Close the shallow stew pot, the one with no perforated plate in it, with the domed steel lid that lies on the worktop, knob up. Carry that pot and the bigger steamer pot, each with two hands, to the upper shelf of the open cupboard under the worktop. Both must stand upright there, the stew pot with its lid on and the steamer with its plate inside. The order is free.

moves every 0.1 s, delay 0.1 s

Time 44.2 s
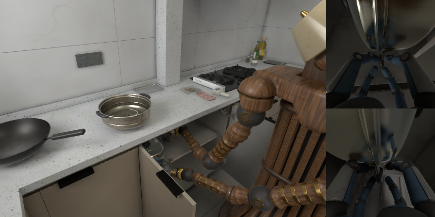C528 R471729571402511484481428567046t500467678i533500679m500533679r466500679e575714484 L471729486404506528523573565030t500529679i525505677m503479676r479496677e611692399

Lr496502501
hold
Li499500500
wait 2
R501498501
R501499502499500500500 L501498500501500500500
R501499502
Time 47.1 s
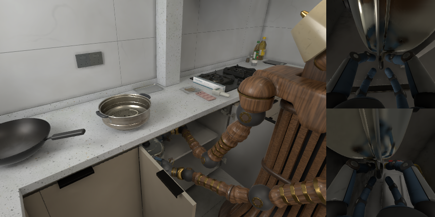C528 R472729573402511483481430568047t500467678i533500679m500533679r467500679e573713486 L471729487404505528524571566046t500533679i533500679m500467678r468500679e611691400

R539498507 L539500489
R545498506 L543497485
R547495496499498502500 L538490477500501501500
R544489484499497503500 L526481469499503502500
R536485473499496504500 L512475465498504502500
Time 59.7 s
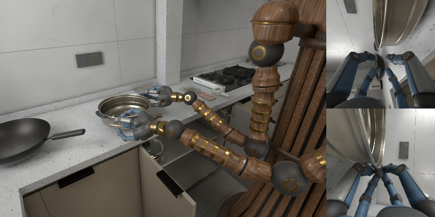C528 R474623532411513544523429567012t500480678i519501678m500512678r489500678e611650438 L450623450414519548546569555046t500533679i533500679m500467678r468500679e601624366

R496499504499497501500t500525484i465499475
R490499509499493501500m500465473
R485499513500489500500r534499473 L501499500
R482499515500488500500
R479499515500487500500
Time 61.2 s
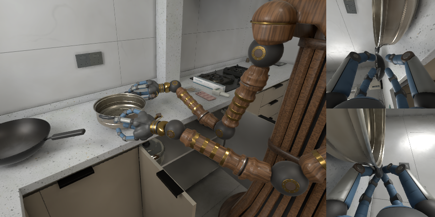C528 R449623545401512496489430570011t500481678i519501678m500511678r490500678e583648473 L450623450414519548546569555046t500533679i533500679m500467678r468500679e601624366

hold
hold
L494499503501499501500
L486499507
L483498509500499501500
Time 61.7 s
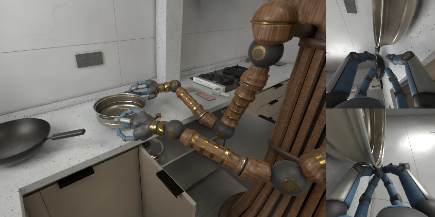C528 R449623545401513496488430570011t500481678i519500678m500511678r490500678e583648473 L449623450414518547545569556046t500533679i533500679m500467678r468500679e601623367

L483497507500498501500
L484498508
L484499508500499501500
L484498508
L484498509
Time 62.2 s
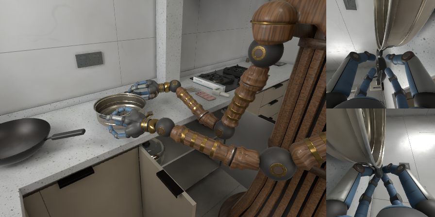C528 R449623545401513496488430570011t500481678i519500678m500511678r490500678e583648473 L438623455413516546543570557046t500533679i533500679m500467678r468500679e593614374

Ri465497475m500466474r533499474 L484498509
L485499508
L492498505
hold
hold
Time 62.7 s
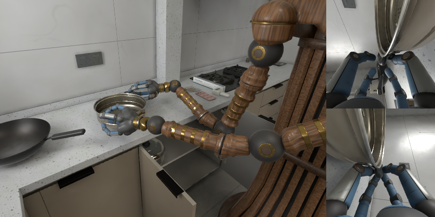C528 R449623545401513496488430570011t500481678i519500678m500511678r490500678e583648473 L430623460412516545543570557046t500533679i533500679m500467678r468500679e585602381

hold
hold
hold
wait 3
L503498501t500495500i495500500m500504501r506500500
Ri465496475m500467474r533498475 L503498502
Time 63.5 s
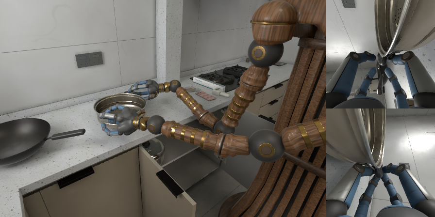C528 R449623545401512496488430570011t500481678i519500678m500511678r490500678e583648473 L430623460412516545543570557046t500533679i533500679m500467679r468500679e585602381

L503498503t500495500i495500500m500505500r506500500
L503498503t500495500i494500500m500506500r506500500
L503499503t500495500i494500500m500506500r506500500
L503499502t500495500i494500500m500506500r506500500
L502498503t500495499i494500499m500507499r506500499
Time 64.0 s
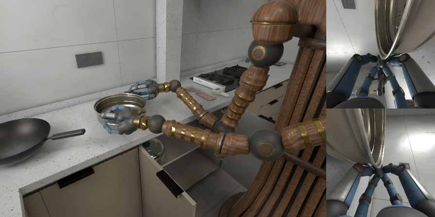C528 R449623545401513496488430570011t500481678i519500678m500511678r489500678e583648473 L430623461412517545543570557029t500524679i524500679m500475680r477500680e585602382

R501498498 L502497503t500500499i494500499m500506499r506500499
L503497503i497500500m500506500r506500500
R501498497 L503497504t500502500i500500499m500505500r505500500
L503497504501500500500i500500499m500505500r505500500
R501498496t500527482m500467475 Lm500506499r506500499
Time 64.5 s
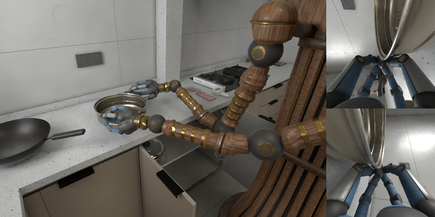C528 R449623546401513496489430570011t500481678i518500678m500511678r489500678e583648473 L431623462413517546543570557018t500521678i521500679m500484679r485500679e585602382

Lm500506500r506500500
Lm500503500r501500500
L502497503t500492496i486500492m500514491r515500490
Lt500482490i472500483m500527480r529500479
R500497494 L503495502t500476484i464500474m500536470r538500469
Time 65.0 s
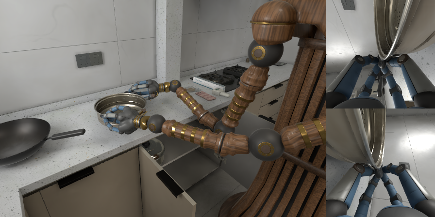C528 R449623546401513497489429570011t500481678i518500678m500511678r489500678e583648473 L431623462413517546544570557013t500521678i520499678m500488679r489500679e585602382

R504490491 L507488499t500477485i465501476m500535472r536500471
R509483487 L512481494
R516480479m501468476 L520478486501499501500i467502477
R522483472499498500500 L528480478
R526487467499497501500 L533485474501499501500
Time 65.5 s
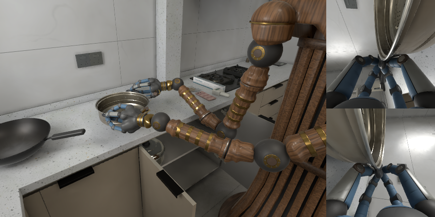C528 R453619541401513496488429570011t500481678i518500678m500511678r489500678e586649470 L435619458412517545543570557011t500520677i518499677m500489678r489500678e590610378

R528491466 L535488472501498501500
R529493466500498501500 L536492472501498501500
R528494467500497501500 L537492473501498501500
R527495470499496501500 L539493475501497501500
R527495473499495500500 L541493478501496501500
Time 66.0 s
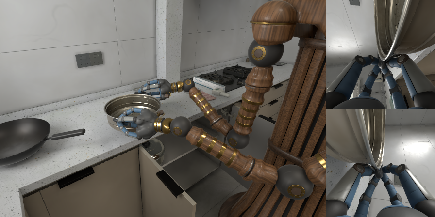C528 R469615523401513492485429569010t500481678i518500678m500511678r489500678e597651457 L455615439410517541540570559011t500520677i518499677m500489678r489500678e607628367

R527495475499494500500 L542494481501495501500
R526495477499494501500 L543494483501495501500
R525496480500493501500 L545494486501494501500
R524496482500492501500 L546494488501493501500
R524496484499492501500 L547495491501493501500i467503477m500534473
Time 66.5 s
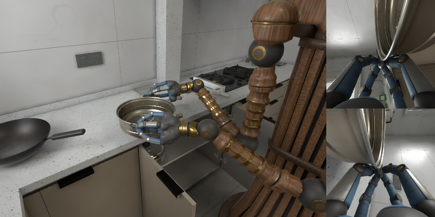C528 R483614512403513482478429567010t500481678i518500678m500511678r489500678e605651449 L477614427407517532534570563011t500520677i518499677m500489678r489500678e628641364

R525497485499492500500 L547496492501493501500
R526498484500492500500 L548497492501493501500
R528498484500493500500 L547497491501494501500
R531499483499494500500t500528481i465495475m501469477r533497475 L547498491501495501500
R533500483499495501500 L547499490501495501500
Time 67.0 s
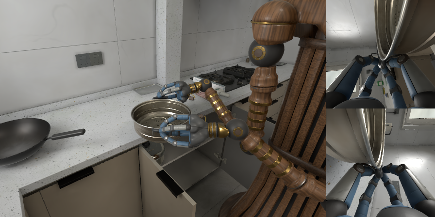C528 R497614504406513470469430564010t500481678i518500678m500511678r489500678e609651446 L502614419403517520526570567011t500520677i518499677m500489678r489501678e651649362

R536502482499496501500 L546501490501496501500
R538505482500497500500e523495479 L545504489i467504477
R539512482e528493474 L542510489
R538519483499500500500 L536517489
R534527484499501501500 L528526490501502501500
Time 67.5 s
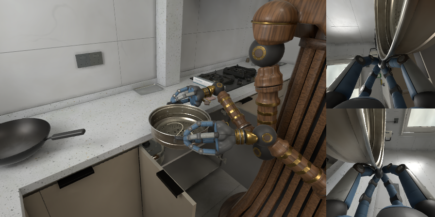C528 R517619496407513466467429563010t500481678i518500678m500511678r489500678e620649434 L525619411403517515523570568011t500520677i518500677m500489678r489501678e675652357

R530533486499502501500 L521533492501504501500
R525538487499503500500e532483470 L514537493500504501500
R521540489500503499500e531482474 L509538495501504500500
R517537490500503500500e520485478 L505535497501504500500t500477485i468505478m501533474r536500471
R513531492499503500500 L503529498501504501500
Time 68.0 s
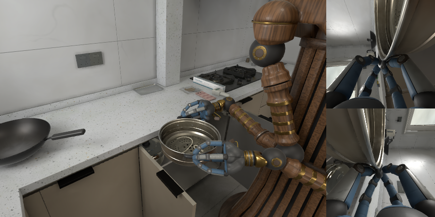C528 R530639491405513471471429564010t500481678i518500678m500511678r489500678e635641417 L533639405404517522527570566011t500520677i518500677m500489678r489501678e694650352

R507518494 L502516500
L501503503
Rm502470478
hold
R501498497
R501500497 L501498504
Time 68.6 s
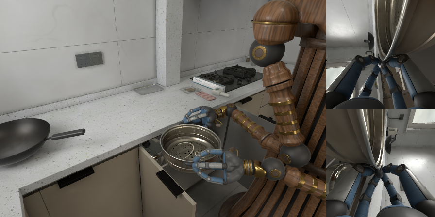C528 R532646490404513473472430565011t500481678i518500678m500511678r489500678e638638412 L534646404404516524528570566011t500520677i519500677m500489678r490501678e697649350

R501504497e501505498 L501502504e499507502
R501509497e501511498 L501507504e499513502
R501512497e501515498 L501511504e499517501
R501515497e501517498 L501513504e499518501
R501520497e501518498 L501517504e499520501
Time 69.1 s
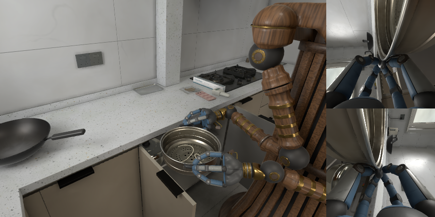C528 R532650490404513473472430566011t500481678i518500678m500511678r489500678e638642412 L534650404404517524528570565011t500520677i519500677m500489678r490501678e697653350

R501523497e501519498 L501521504e500520501
R501522497e501519498 L501520504e500520502
R501519497e501519498 L501517504e499520501
R501517497e501519499 L501515504e499520501
R501517497e501519499 L501516504e499520501
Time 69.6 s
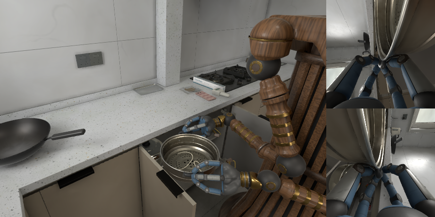C528 R532663490404513473472430566011t500481678i518500678m500511678r489500678e638653412 L534663404404517524528570565011t500520677i519500677m500489678r490501678e697664350

R501516497t500528480i465494475m502470479r532497476e501519499 L501515504i468506479m500533475e499520501
R501517497e501519498 L501516504e499520501
R501517497e501519498 L501515504e499520501
R500517497e501519499 L501515504e499520501
R500518497e501519499 L501516504t500476484i468506478e499520501
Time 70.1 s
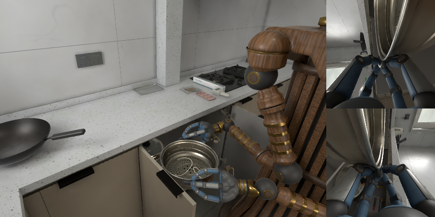C528 R533674490404513473472430566011t500481678i518500678m500511678r489500678e638664412 L534674404404517524528570566011t500520677i519500678m500490678r489501678e697675350

R501518497e501519498 L501516504e499520501
R501517497e501519498 L501515504e499520501
R501516497e501519498 L501514504e498520501
R501518497e502519499 L501516504e499520501
R500518497e502519499 L501516504e499520502
